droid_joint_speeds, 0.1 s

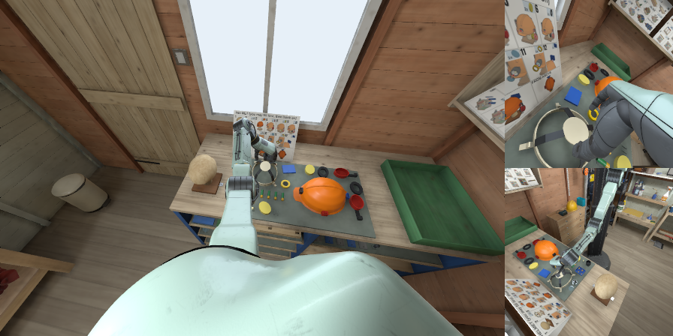R joints 34 48 49 -37 -100 92, 566 -483 153, 0 0 -100, -67 -74 0, 54, tips 19 6 149, 19 106 150, 8 52 90, -14 48 80. Torso joints 687. Base. Head -36 52. Camera 91 -44 880, 50 -36 -78, -59 -81 0

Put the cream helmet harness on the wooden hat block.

[0.00, -0.03, -0.02, 0.01, 0.05, 0.09, 0.54, 0.000, 0.000, 0.000, 0.000, 0.000, 0.000, 0.000, 0.000, 0.000, 0.000, 0.000, 0.000, -0.001, 0.000, 0.000, 0.00, 0.00, 0.00]
